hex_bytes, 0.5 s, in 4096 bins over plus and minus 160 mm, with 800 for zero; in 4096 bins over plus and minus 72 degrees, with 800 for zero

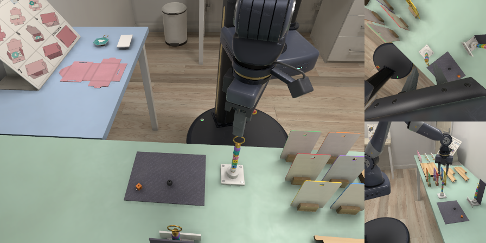R 109 369 345, 1 100 0, -49 0 -87, 39. Camera 566, -3 72 69, 100 4 0

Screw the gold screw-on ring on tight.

7AC602627800800800910
